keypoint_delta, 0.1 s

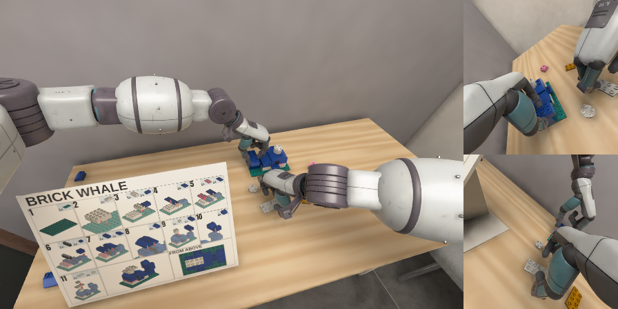R 131 560 326, 0 100 -1, -44 0 90, 22, tips 24 28 133, 25 88 135, 8 54 93. L 81 527 499, 0 100 1, -97 0 -24, 13, tips 21 -35 152, 23 -80 154, 9 -56 78. Base. Head 11 46. Camera 595, 0 72 69, 100 0 0

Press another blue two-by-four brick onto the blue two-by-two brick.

R500500500t500500500i500500501m499500500 L500500500512500503488500497t500497500i501503500m500500500 B500500500 E499500
